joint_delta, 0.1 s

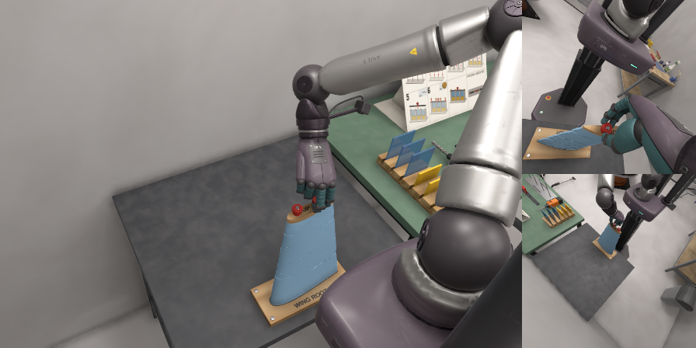R joints 50 55 65 110 152 -78 53, 354 11 368, 1 -1 -100, -93 37 -1, 12, tips 11 33 124, 25 59 126, 6 61 125, -10 43 55, -22 42 50. Torso joints 884. Base. Camera -103 432 1041, 60 -37 -71, -48 -88 4

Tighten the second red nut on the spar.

R579528541521512560629489t506518493i497491497m500490495r500500500l501499500 B500500500
